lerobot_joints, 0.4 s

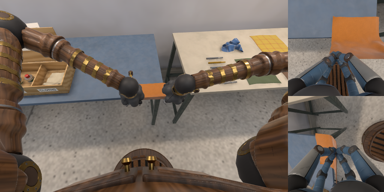R joints 54 89 -118 144 44 -77 -36, 492 -191 126, 36 -1 -93, -65 72 -26, 3, tips 0 -11 176, 12 2 176, 1 11 175, -10 -2 175. L joints 25 95 -118 136 -128 76 75, 494 34 125, 36 0 -93, 65 -71 26, 4, tips 0 8 181, 8 -2 183, -4 -15 178, -14 -1 177. Torso joints 364. Base. Camera 104 -6 793, 51 -3 -86, -7 -100 0
{"right_j1.pos": 54.4, "right_j2.pos": 89.2, "right_j3.pos": -118.0, "right_j4.pos": 144.1, "right_j5.pos": 44.4, "right_j6.pos": -77.3, "right_j7.pos": -35.8, "right_grip.pos": 1, "right_thumb_x.pos": 0.0, "right_thumb_y.pos": -11.5, "right_thumb_z.pos": 176.5, "right_index_x.pos": 12.2, "right_index_y.pos": 1.8, "right_index_z.pos": 175.6, "right_middle_x.pos": 1.3, "right_middle_y.pos": 10.9, "right_middle_z.pos": 175.0, "right_ring_x.pos": -9.9, "right_ring_y.pos": -1.5, "right_ring_z.pos": 175.4, "left_j1.pos": 24.8, "left_j2.pos": 95.4, "left_j3.pos": -118.2, "left_j4.pos": 136.2, "left_j5.pos": -127.7, "left_j6.pos": 76.3, "left_j7.pos": 74.6, "left_grip.pos": 2, "left_thumb_x.pos": 0.0, "left_thumb_y.pos": 8.2, "left_thumb_z.pos": 180.8, "left_index_x.pos": 7.7, "left_index_y.pos": -2.2, "left_index_z.pos": 182.8, "left_middle_x.pos": -4.3, "left_middle_y.pos": -15.0, "left_middle_z.pos": 178.2, "left_ring_x.pos": -14.3, "left_ring_y.pos": -0.8, "left_ring_z.pos": 177.5, "t1.pos": 364.0, "forward.pos": 0.0, "left.pos": 0.0, "turn_left.pos": 0.0}

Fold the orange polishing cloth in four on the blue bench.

{"right_j1.pos": 54.4, "right_j2.pos": 89.7, "right_j3.pos": -117.3, "right_j4.pos": 143.2, "right_j5.pos": 46.3, "right_j6.pos": -76.2, "right_j7.pos": -37.3, "right_grip.pos": 0, "right_thumb_x.pos": 0.0, "right_thumb_y.pos": 1.7, "right_thumb_z.pos": 168.3, "right_index_x.pos": -7.7, "right_index_y.pos": -0.1, "right_index_z.pos": 162.7, "right_middle_x.pos": 0.3, "right_middle_y.pos": -6.9, "right_middle_z.pos": 163.1, "right_ring_x.pos": 8.9, "right_ring_y.pos": -0.4, "right_ring_z.pos": 163.1, "left_j1.pos": 25.3, "left_j2.pos": 95.8, "left_j3.pos": -117.5, "left_j4.pos": 135.1, "left_j5.pos": -125.5, "left_j6.pos": 75.1, "left_j7.pos": 72.6, "left_grip.pos": 0, "left_thumb_x.pos": 0.0, "left_thumb_y.pos": -14.4, "left_thumb_z.pos": 166.0, "left_index_x.pos": -27.7, "left_index_y.pos": -0.2, "left_index_z.pos": 160.4, "left_middle_x.pos": 0.0, "left_middle_y.pos": 11.1, "left_middle_z.pos": 161.3, "left_ring_x.pos": 10.9, "left_ring_y.pos": 0.0, "left_ring_z.pos": 161.3, "t1.pos": 363.9, "forward.pos": 0.2, "left.pos": 0.0, "turn_left.pos": 0.0}
